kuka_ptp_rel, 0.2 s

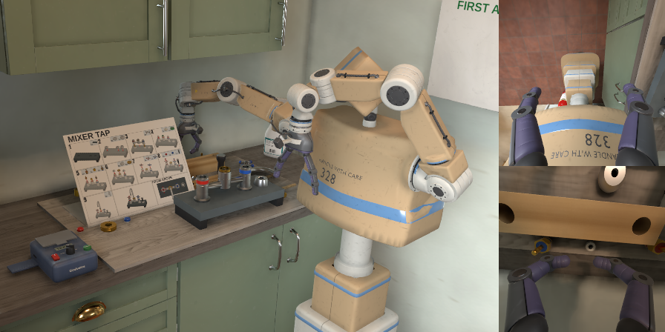R joints -17 109 -49 40 -47 61 57, 92 -807 74, -1 0 -100, 100 4 -1, 32, tips 0 -25 130, 0 24 131. L joints 155 -15 -112 83 -49 65 -69, 284 -31 273, 0 0 -100, 0 -100 0, 126, tips 0 75 146, 0 -74 147. Torso joints 518. Base. Camera 1364 959 864, -63 -69 -35, -75 66 6

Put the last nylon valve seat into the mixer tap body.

R: PTP_REL {A1 -6.42, A2 -0.64, A3 4.87, A4 -0.08, A5 3.99, A6 -0.24, A7 6.27}
R: GRIP(31.7)
L: PTP_REL {A1 0.05, A2 0.13, A3 0.15, A4 0.20, A5 -0.05, A6 -0.10, A7 0.09}
